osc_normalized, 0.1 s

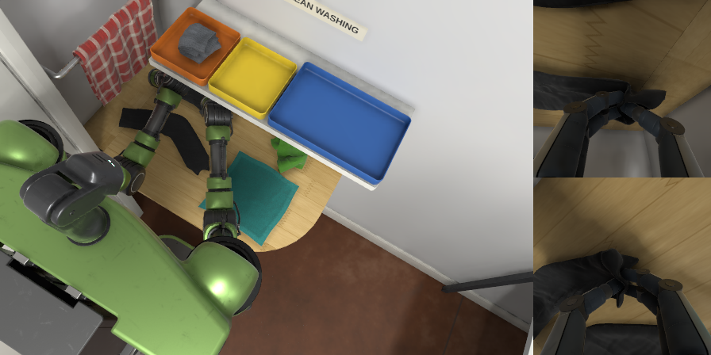R 613 134 42, 26 0 -97, -49 -86 -13, 0, tips 0 -6 141, 12 7 143, -12 7 143. L 629 372 42, 39 22 -89, -27 96 12, 0, tips 0 6 141, 12 -6 144, -12 -5 144. Base. Camera 15 -260 1284, 37 9 -93, 50 -86 11

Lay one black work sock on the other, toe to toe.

[-0.058, -0.003, 0.034, 0.000, 0.000, 0.000, 1.00, 0.000, 0.000, 0.000, 0.000, 0.000, 0.000, 0.000, 0.000, 0.000, -0.055, -0.001, 0.033, 0.042, 0.017, -0.009, 1.00, 0.000, 0.000, 0.000, 0.000, 0.000, 0.000, 0.000, 0.000, 0.000, 0.000, 0.000, 0.000]
